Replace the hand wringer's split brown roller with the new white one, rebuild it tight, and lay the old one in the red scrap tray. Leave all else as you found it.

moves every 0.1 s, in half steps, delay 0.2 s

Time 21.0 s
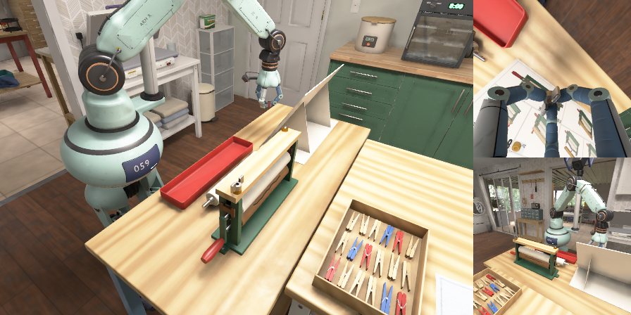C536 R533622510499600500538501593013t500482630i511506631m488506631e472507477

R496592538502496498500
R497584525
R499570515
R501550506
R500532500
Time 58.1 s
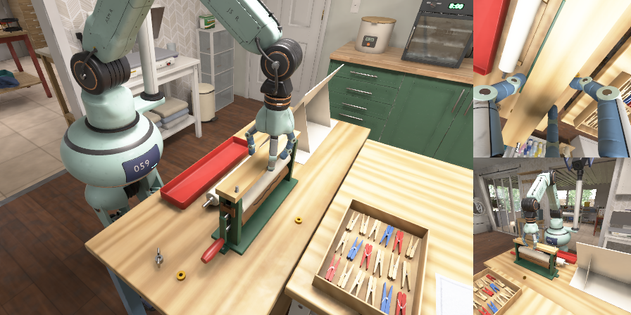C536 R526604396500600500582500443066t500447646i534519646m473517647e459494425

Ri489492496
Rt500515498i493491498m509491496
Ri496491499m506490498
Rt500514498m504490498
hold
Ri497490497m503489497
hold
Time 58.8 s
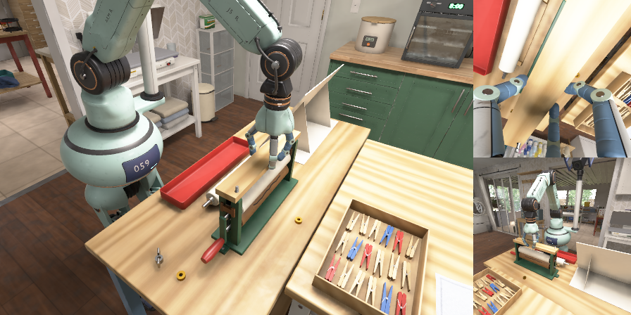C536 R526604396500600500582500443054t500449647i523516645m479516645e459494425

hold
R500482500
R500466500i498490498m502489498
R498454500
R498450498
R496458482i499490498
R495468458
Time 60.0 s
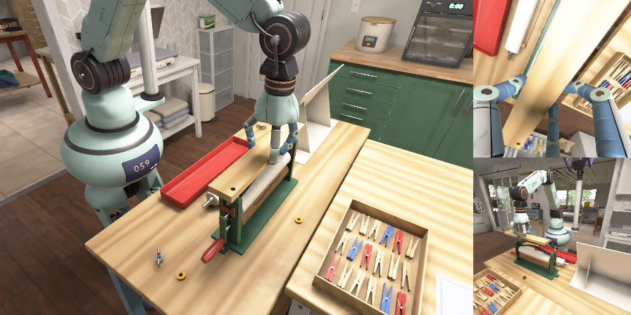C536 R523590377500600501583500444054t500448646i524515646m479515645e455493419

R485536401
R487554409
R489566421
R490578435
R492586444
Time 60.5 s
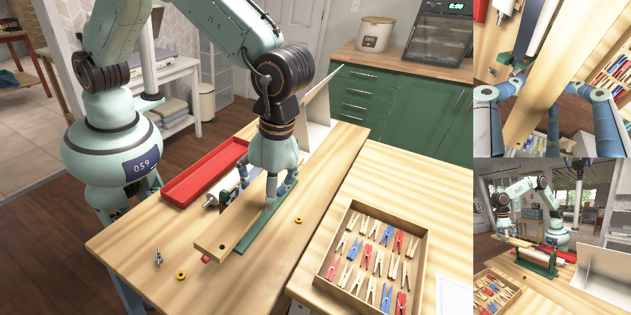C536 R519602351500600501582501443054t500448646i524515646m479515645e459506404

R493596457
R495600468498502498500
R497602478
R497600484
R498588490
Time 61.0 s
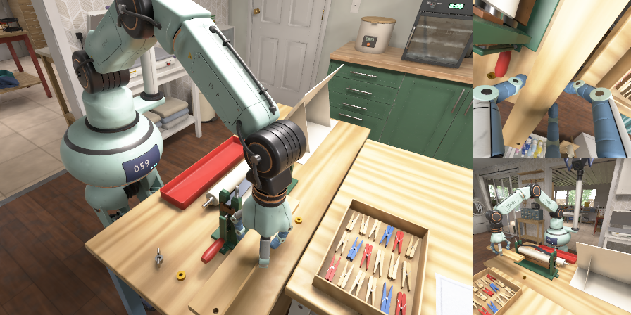C536 R517628340500600500582500443054t500448646i524515646m479515645e464522393

R499574496
R500552500
R500534502
R500520502
R500516500t500512499i500493499m501493499
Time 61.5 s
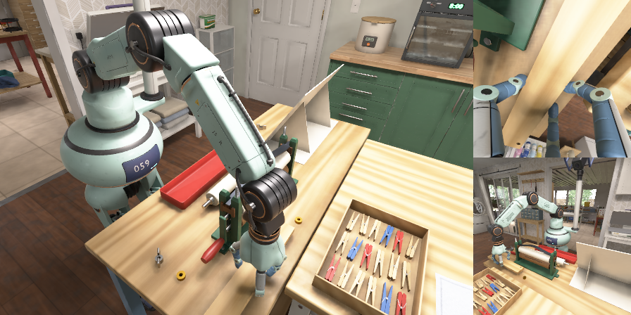C536 R517647338500600500582500443054t500448646i524515646m479515645e467533389

R500508500t500504500i500498500m500497500
R500504500t500499500i501501500m499500500
Rt500497500i503502500m497501500
Rt500496500i505502500m495502500
Rt500485500i526513500m473514500
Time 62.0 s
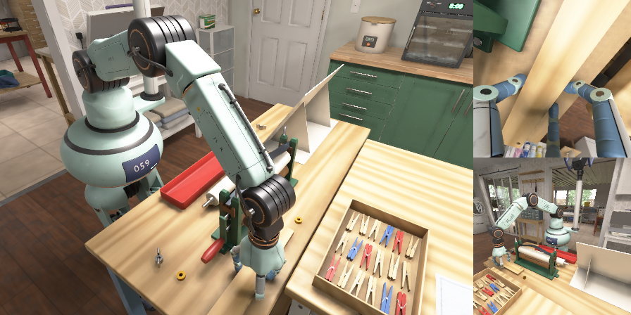C536 R517648338500600500582500443058t500446647i524516646m478516645e467534389

Rt500489500i523512501m470515500
Rt500497500m480509500
R500500500t500506500i509505500m494502500
R500496500t500512500i496497500m506495501
R500482500t500517500i491494500m511493501
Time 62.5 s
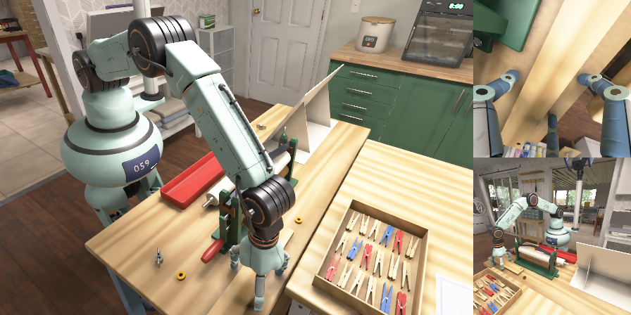C536 R517648338500600500582500443102t500437647i548528647m450529646e467534389

R500462500i490494500m510494500
R500436500t500498500i490494500m510494500
R500418502t500491500i490494500m511494500
R501404506t500502500i499499500m501500500
R502396510t500508499i501500499m499501499
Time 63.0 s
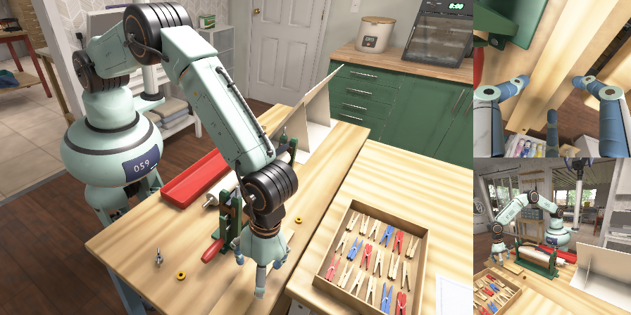C536 R517635338501600500582499443074t500446647i535520647m465520647e465526391

R501396516t500509500i495497500m504498500
R503398522t500512500i495498500m504497500
R504398530t500512500i496498500m504497500
R504402538t500502499i497498499m503498499
R505412554t500500499i495497499m505497499
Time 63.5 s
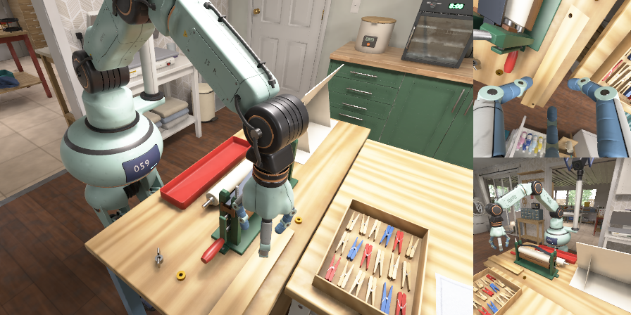C536 R518607344501600499582499443058t500461647i531518647m469518647e459510399

R509424570t500502500i498499500m502499500
R510446584502498502500t500505500i499499500m502499500
R510468594
R512490602t500502500i501501500m499501500
R512510602
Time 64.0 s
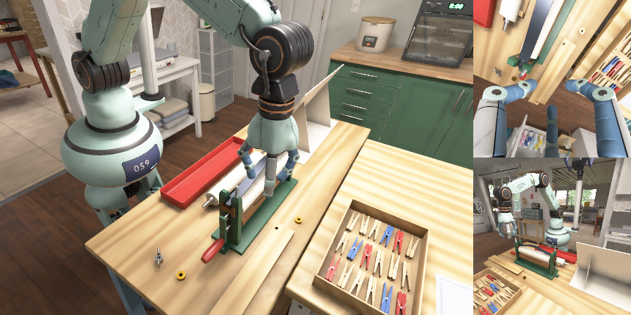C536 R520589364500600500582500443050t500465646i528516646m472516646e454496413

R511530600
R510542594
R508550586
R507550572
R505548550
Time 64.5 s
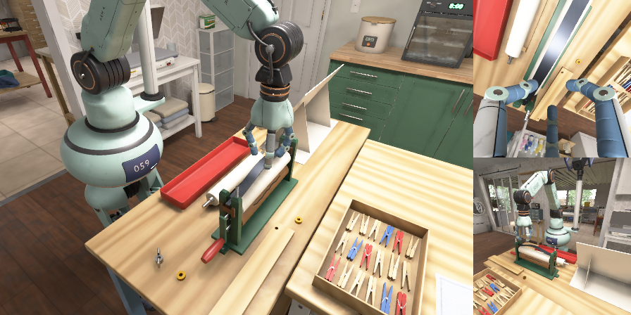C536 R522597390500600500582500443051t500466646i529517646m471517646e455491424

R504544528
R503536512
R501528504t500505500i496497500m505497500
R500520500t500511500i490494500m510494500
R500516500t500511500m510494500
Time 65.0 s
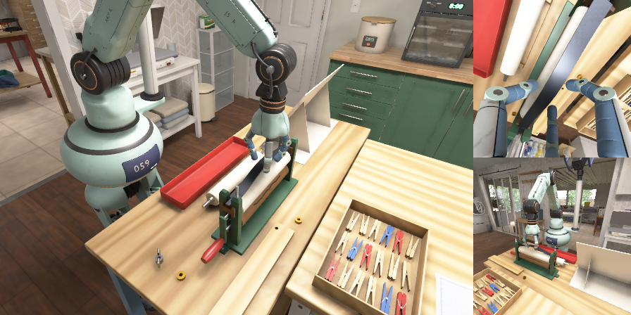C536 R523608398500600500582500443049t500467646i528517646m472516646e459494425

R500510500t500510500i491495500m509495500
Rt500502499i497499499m503498499
Rt500503500i497498500m503498500
Rt500501500i498499499m502499499
hold
Rt500502499i498499499m502499499
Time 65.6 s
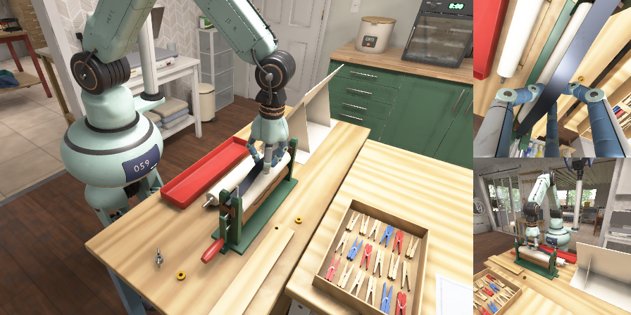C536 R523611398500600500582500443024t500479646i517510646m483510646e460495425

Ri499499500
hold
hold
R500482500t500501500
R500466500
R500454500
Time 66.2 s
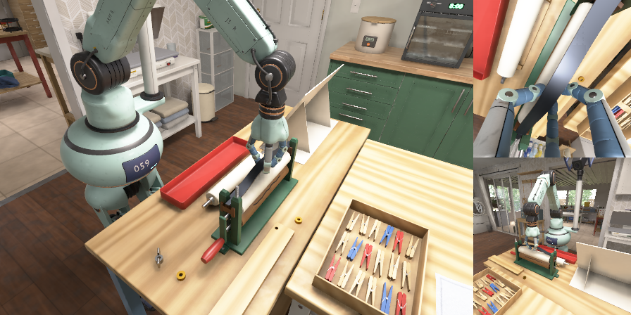C536 R523608398500600500582500443023t500479646i517510646m484510646e459494425

R500446500
R500444500
R502448502
R515458511
R531468522
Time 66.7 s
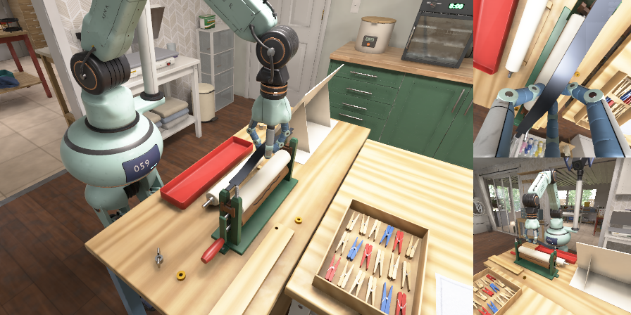C536 R524596398500600500582500443023t500479647i516510646m484510646e454490428

R555474537
R574480552
R584492558
R586504559
R586520557
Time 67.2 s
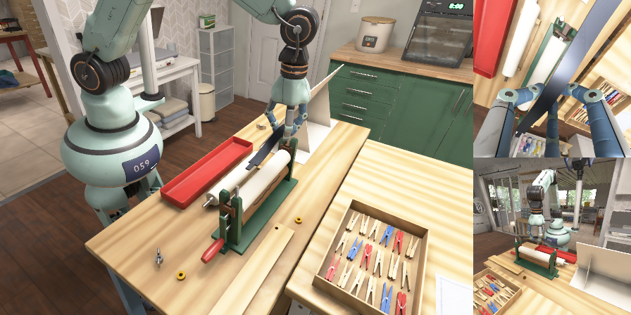C536 R539590409499600500582501443023t500479647i516510646m484510646e462494431

R582534556500500500500
R574550552
R567564547
R555578539
R547588531
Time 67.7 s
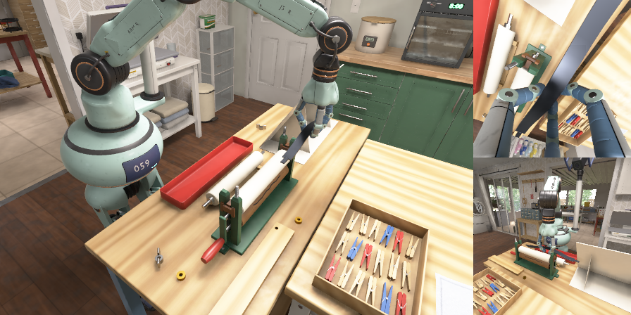C536 R561601424498600500582501443023t500479647i516510646m484510646e480511436

R536594523
R528598518
R521602514
R512600508
R507590503
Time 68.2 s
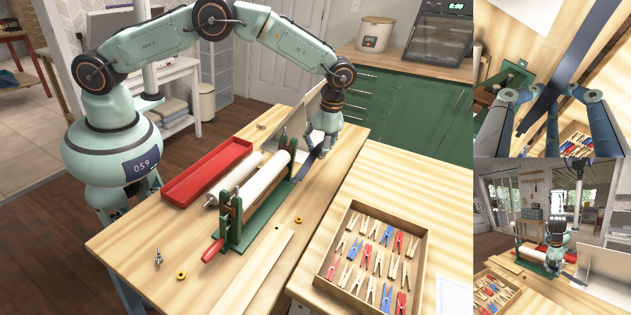C536 R570627431499600500582501443023t500479647i516510646m484510646e491531439

R504572501
R500552500
R498532500
R500520498
R500516498
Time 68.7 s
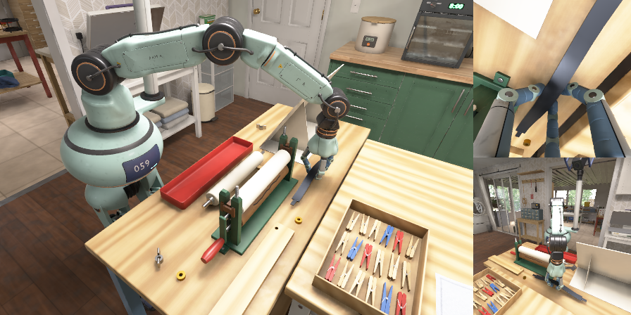C536 R571645431499600500582501443023t500479647i516510646m484510646e495543439

R500510500t500499499i502501500m498500500
R500504500t500493500i508504501m492504501
Rt500489500i511506501m488506501
hold
hold
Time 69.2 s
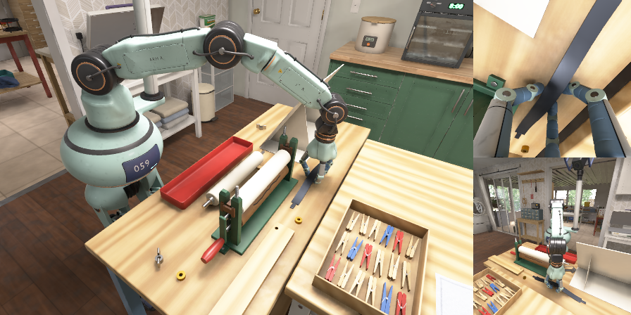C536 R571648431499600500582501443037t500472646i523514647m478513646e495544439

hold
R500482500
R498460500i499499500m501499500
R494438501t500503499i494496498m505497498
R490422502t500503500i498499500m502499500
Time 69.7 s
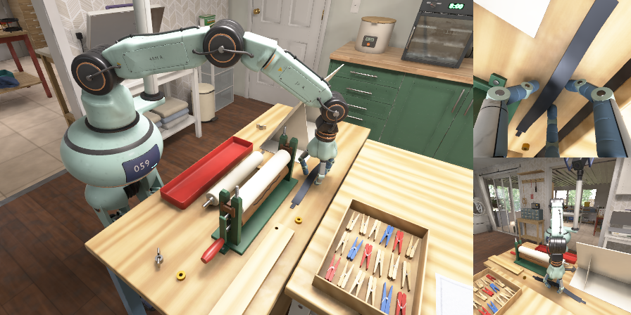C536 R571643431500600500582500443048t500468646i527516647m472516647e494541439

R484408501t500503500i496498499m504498499
R476400503t500499501i501500501m499501501
R470396504t500500501i501501500
R468396503
R466398503m499500500
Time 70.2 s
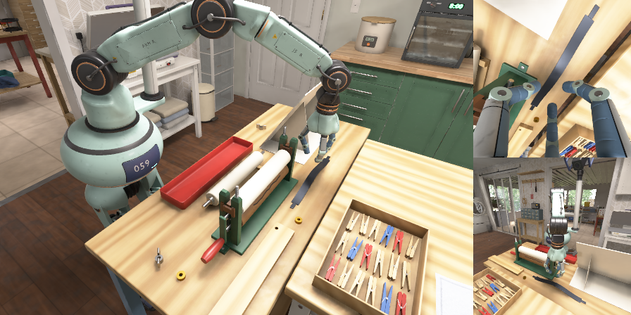C536 R566618432500600500582500443042t500470647i524514647m475515646e486521440

R466396503i501500500
R462398504
R460400504
R456406505
R452414506
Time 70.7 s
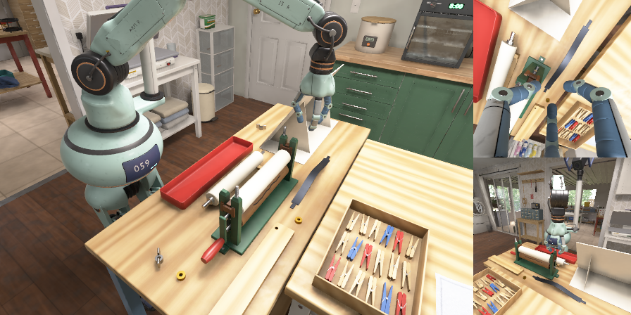C536 R556591433500600500582500443043t500471647i525515646m474515646e473503441

R450434505
R454460504
R458498505
R464532506
R472566504
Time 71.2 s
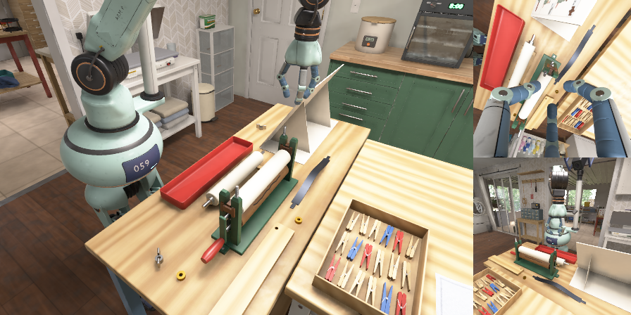C536 R542578434500600500582500443043t500471647i525515646m474515646e460491442

R480592502
R488602501
R492602500
R494590499
R498572500
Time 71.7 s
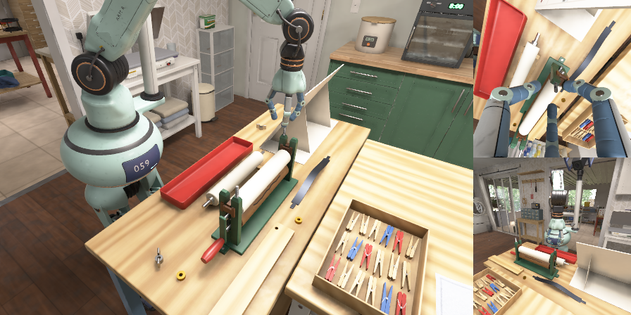C536 R538601435499600500582501443043t500471647i525515646m474515646e464494441

R500552500
R498534500t500506499i496498500m504498500
R500522500
R500516500t500506500i496498500m504498500
R500508500t500504500i496498500m504498500
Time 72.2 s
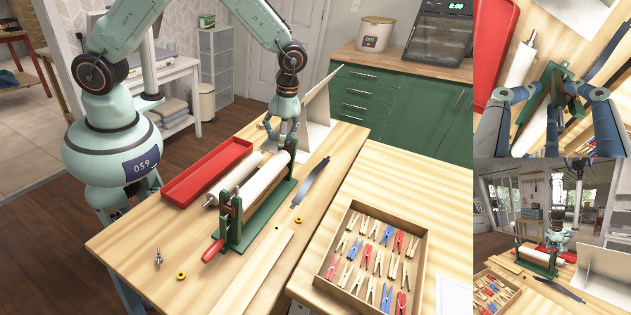C536 R538614435499600500582501443036t500475646i523513646m477513647e469499441

R500502500t500503500i496498500m504498500
Rt500501500i499499500m501499500
Rt500503499i495497498m505497498
hold
Rt500504499i494497498m506497498
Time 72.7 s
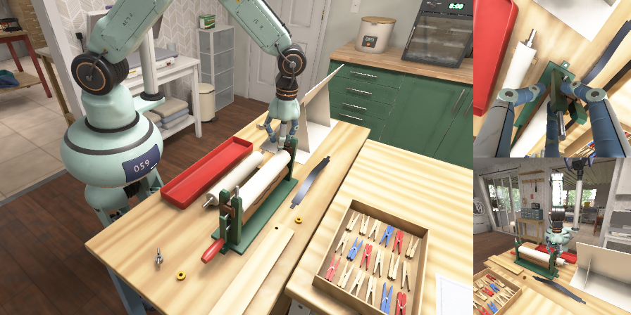C536 R538615435499600500582501443029t500480646i521512647m479512647e470499441

Rt500503499i494497498m506497498
hold
hold
R498484500
R498466500
R500452500
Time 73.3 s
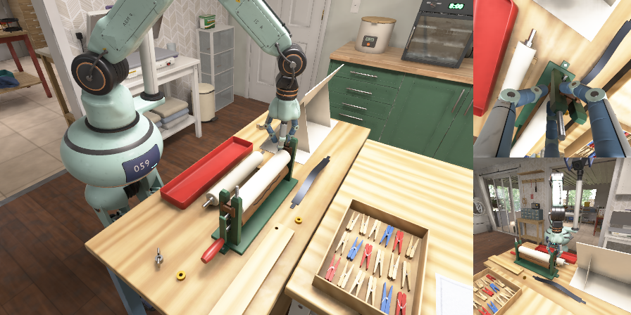C536 R538615435499600500582501443025t500484645i520511646m480511646e469498441

R500446500
R500444500
R500446500
R500446500
R500448502
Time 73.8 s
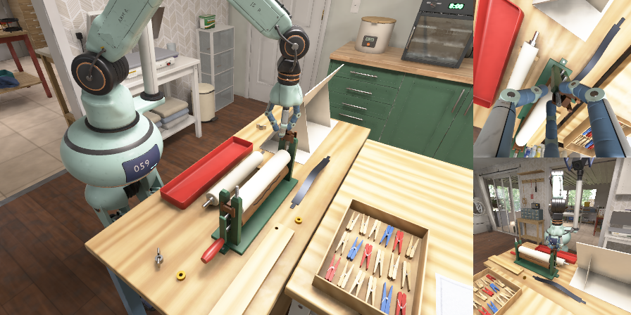C536 R538601435499600500582501443024t500484645i520509646m480509646e463493441

R499452506
R495462515
R488480541
R480502568
R473522585
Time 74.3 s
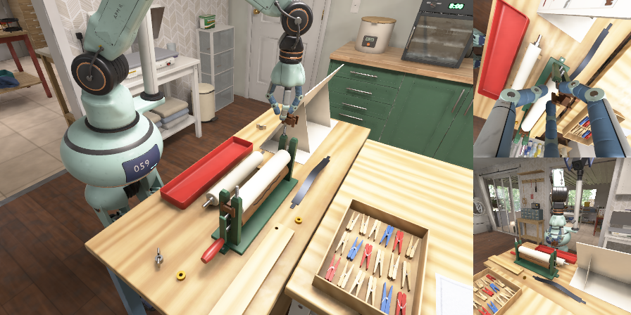C536 R537589437500600500582500443024t500484645i520509646m480509646e458489444

R471536592
R471546594
R471552594
R472556590
R474558587
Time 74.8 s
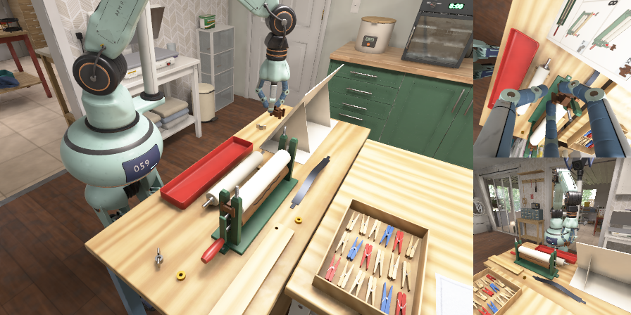C536 R530597461499600500582500443024t500484645i520509646m480509646e457488453

R473562585
R473566584500502500500
R476570579
R478574576502500500500
R478580570
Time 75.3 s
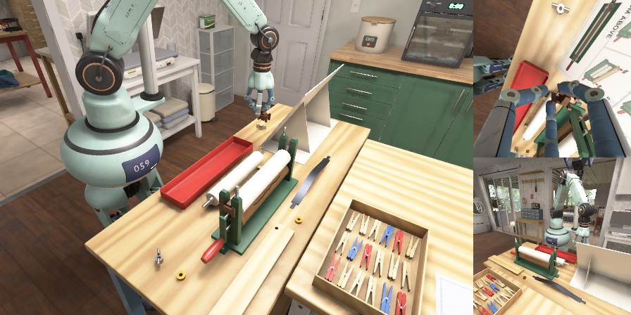C536 R522614485499600499582500443024t500484645i520509646m480509646e463494465

R480584560
R487580544
R492570528
R495552513
R497536505
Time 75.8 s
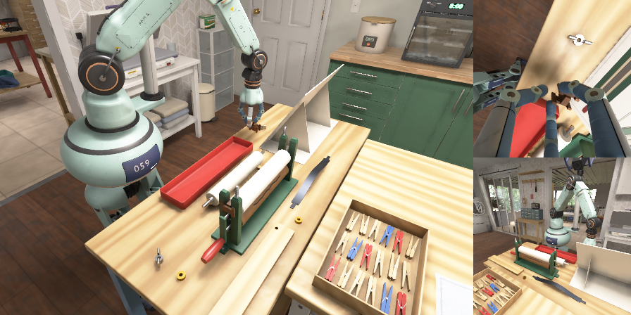C536 R517636501499600499582501443024t500484645i520509646m480509646e472506476

R500524500
R500516498
R500510498t500497501i497500499m503501499
R500504500500498500500t500492502i501503500m499503500
Rt500489501i504505500m496505500
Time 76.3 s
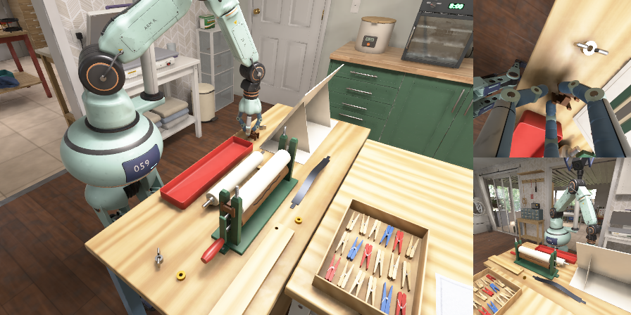C536 R517645502499600500582501443024t500484645i520509646m480509646e475510478

hold
Ri503503500
hold
R500498500t500498500i502501500m498501500
R500482500
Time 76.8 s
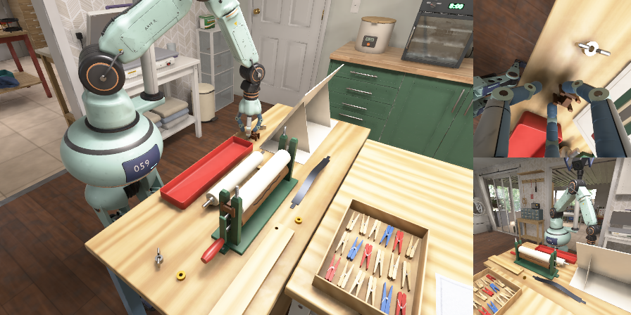C536 R517645502499600500582501443040t500472646i524514646m476514646e475510478

R499466496
R496454480
R494450462
R489442441
R488436425
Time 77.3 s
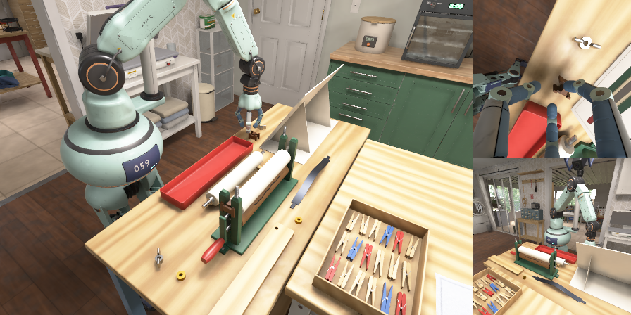C536 R516636498499600500582500443043t500471646i525515646m474515646e470503473

R486434417
R484438415
R486440415
R486442415
R485444413
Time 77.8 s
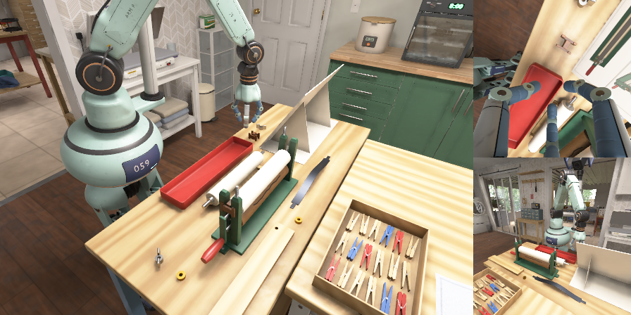C536 R512618475500600500582501443043t500471646i526515646m474515646e458489459

R485444411
R485446409
R485448409
R484450407
R484452407
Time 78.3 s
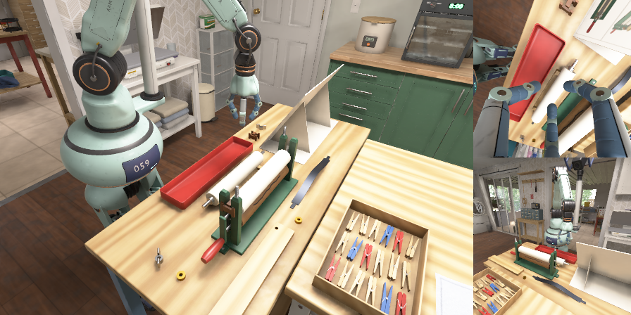C536 R508603451500600500583501443043t500471646i526515646m474515646e445481447

R484452405
R486456405
R485460401
R485462401
R483468401500500500500
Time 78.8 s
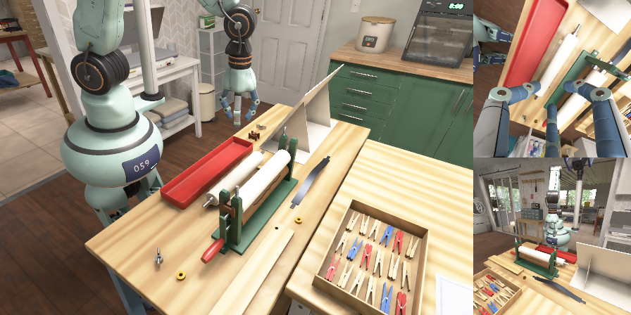C536 R504590425500600501583501444043t500471646i526515646m474515646e435477441

R485472399
R484478395
R484486395
R484500395
R484516397
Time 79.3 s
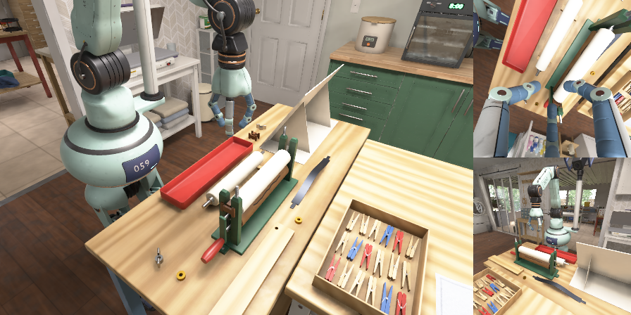C536 R499583397500600501583501444043t500471646i526515646m474515646e433478434

R484538405
R486560417
R491580437
R493590459
R497586478
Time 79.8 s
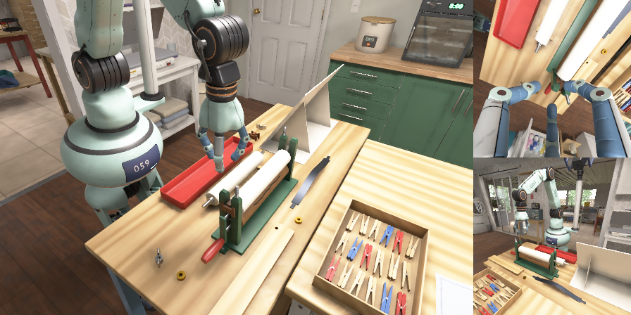C536 R495598373500600501583501444043t500471646i526515646m474515646e440484421

R500572492
R500552498
R500534500t500505500i496498500m504498500
R500522500t500509500
R500516500t500504500i496498500m504498500
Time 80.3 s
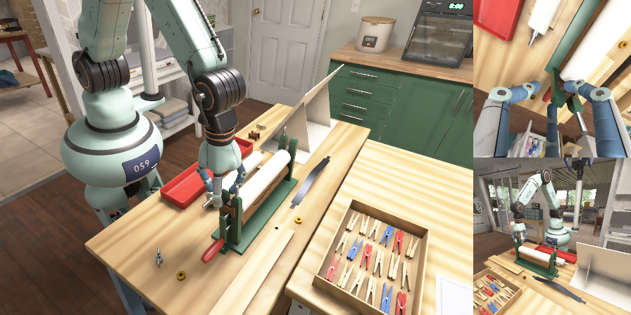C536 R494613371499600501582501443041t500472646i525514646m475514646e447491413

R500510500t500504500i496498500m504498500
Ri496498500m504498500
Ri499499500m501499500
Rt500501499i496498498m504498498
Rt500502499i495497498m505497498
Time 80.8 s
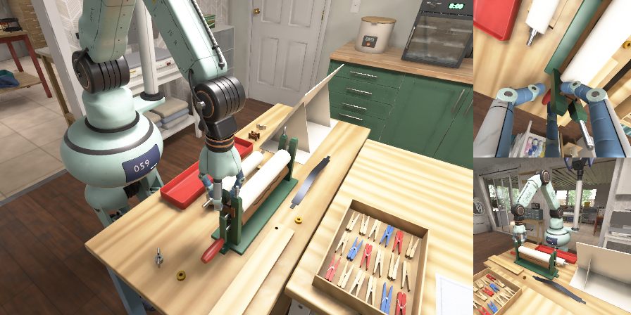C536 R494615371500600501583501443030t500479646i521512647m479512647e448492413

Rt500503499i494497498m506497498
Ri494497498m506497498
hold
R498500502
hold
R498496500
R500482500
